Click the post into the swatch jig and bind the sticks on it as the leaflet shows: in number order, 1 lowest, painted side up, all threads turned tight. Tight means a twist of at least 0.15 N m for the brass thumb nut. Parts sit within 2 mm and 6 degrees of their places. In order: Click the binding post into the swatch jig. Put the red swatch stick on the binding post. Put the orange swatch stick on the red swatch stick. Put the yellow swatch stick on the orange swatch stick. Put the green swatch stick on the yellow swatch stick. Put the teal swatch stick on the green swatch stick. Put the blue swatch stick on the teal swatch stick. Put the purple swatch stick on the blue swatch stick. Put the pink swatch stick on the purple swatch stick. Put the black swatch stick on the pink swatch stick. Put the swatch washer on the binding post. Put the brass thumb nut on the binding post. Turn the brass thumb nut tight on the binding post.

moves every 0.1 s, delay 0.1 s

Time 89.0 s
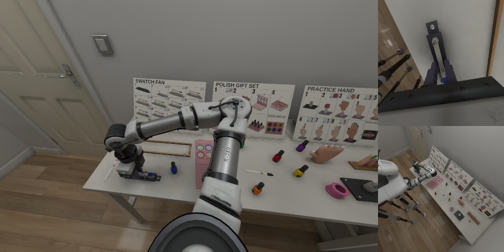C542 R446631315500600500512500599018e535559325

hold
hold
R500489500
R500476501
R498464503502502501500e503486495
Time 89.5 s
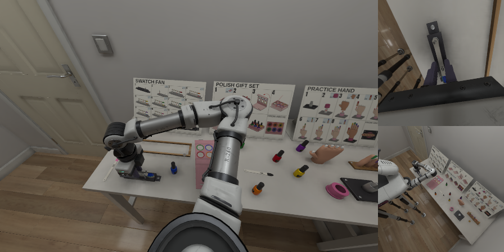C542 R446627315500600500512500599018e535558324

R496458508504505502500
R491458517507509505500
R486462525510513508500e501486494
R482471531512517510500e499494498
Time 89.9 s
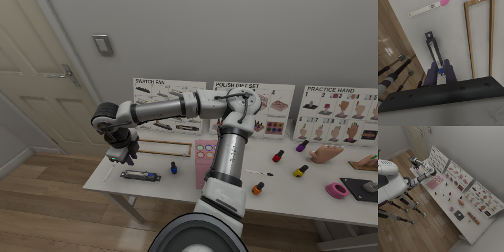C542 R444609320495599509523492597018e536550322

R479480537512520512503
R477488540509521514500
R477493541507521515500
R476498543504523514500
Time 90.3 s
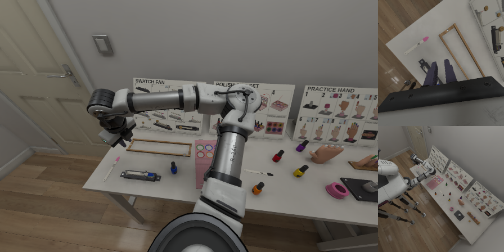C542 R435601336482595527552486584021e535548321

R475499544501524513500
R475500545498524512500
R475500545497524511503
R475501546497525509500
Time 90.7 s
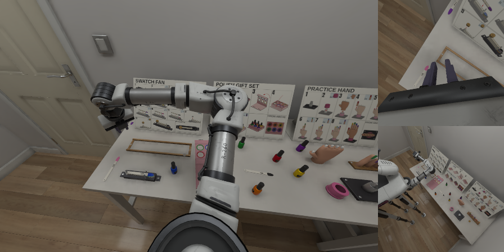C542 R424601356477591535580498560024e529550324

R476501547498526507500
R477503546500527504500
R478506545503527500500
R480513543506526498500
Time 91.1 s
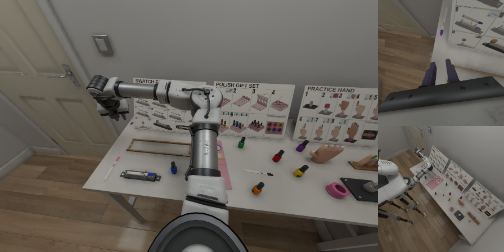C542 R414601376484590541597506524024e513552328

R483521540508524497500
R487531534509519497500
R490537528509514497500
R495537523506509498500
